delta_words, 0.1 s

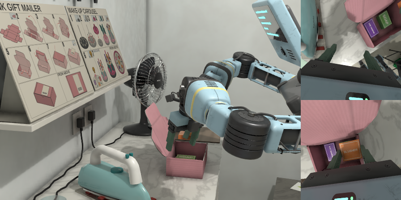R 150 441 1533, -33 94 8, 21 -1 98, 57. L 105 402 1265, -15 94 30, 84 -3 54, 85. Base. Camera 558, 0 20 98, 100 -1 0

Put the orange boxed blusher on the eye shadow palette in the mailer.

R left 10 down 2 near 66 tipaway 0 close 3 L right 0 B500500500
